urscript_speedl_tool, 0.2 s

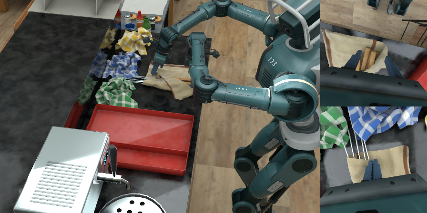R -14 1321 1699, -31 95 4, 15 0 99, 2. L 161 1300 1615, -1 100 0, -15 0 -99, 68. Base. Camera 1359, 1 67 74, 100 -1 0

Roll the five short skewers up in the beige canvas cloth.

speedl(in_tool([0.000, 0.000, 0.000, 0.00, 0.00, 0.00]), a=5) # right
rq_move(247) # right
speedl(in_tool([0.015, -0.009, 0.007, 0.00, 0.00, 0.00]), a=5) # left
rq_move(114) # left
set_base([0.000, 0.000, 0.00])
